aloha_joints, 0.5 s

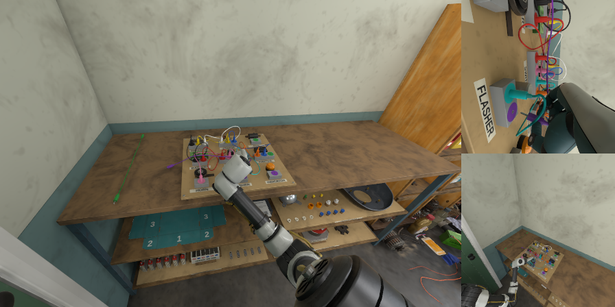R joints 13 29 107 -19 -81 -5, 463 -511 61, -10 -74 -67, 98 -17 4, 2, tips 18 34 106, 19 57 107, 7 45 63, -10 43 56, -22 42 51. Torso joints 309. Base. Head -41 34. Camera 90 -63 561, 59 -54 -60, -65 -76 4
[0.233, 0.512, 1.866, -0.325, -1.419, -0.088, 0.02, 0.018, 0.034, 0.106, 0.019, 0.057, 0.107, 0.007, 0.045, 0.063, -0.010, 0.043, 0.056, -0.022, 0.042, 0.051, 0.309, 0.000, 0.000, 0.000, -0.712, 0.588]

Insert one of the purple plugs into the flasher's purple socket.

[0.207, 0.504, 1.843, -0.340, -1.378, -0.063, 0.00, 0.019, 0.039, 0.104, 0.020, 0.051, 0.105, 0.007, 0.044, 0.063, -0.010, 0.043, 0.056, -0.021, 0.041, 0.051, 0.309, 0.000, 0.000, 0.000, -0.712, 0.588]
